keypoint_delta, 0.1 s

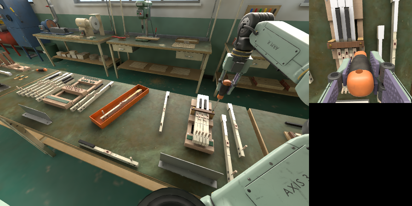R 330 299 453, 0 100 0, 92 0 -39, 32. Base. Camera 539, 0 66 76, 100 0 0

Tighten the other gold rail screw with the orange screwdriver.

R498501501523501513477501487
